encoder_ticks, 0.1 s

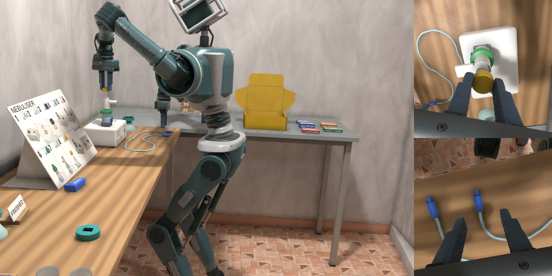R joints 101 42 -123 139 -104 67 80, 275 -149 66, 0 0 -100, -29 96 0, 46. L joints 134 24 -126 101 128 -72 142, 437 105 262, 1 0 -100, 100 -10 1, 27. Torso joints 382. Base. Camera -563 1671 522, 31 -92 -25, -94 -33 4
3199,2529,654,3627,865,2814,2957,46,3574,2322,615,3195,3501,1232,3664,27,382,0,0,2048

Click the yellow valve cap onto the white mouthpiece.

3180,2533,641,3625,836,2813,3002,46,3574,2324,614,3198,3498,1234,3663,0,383,0,0,2048
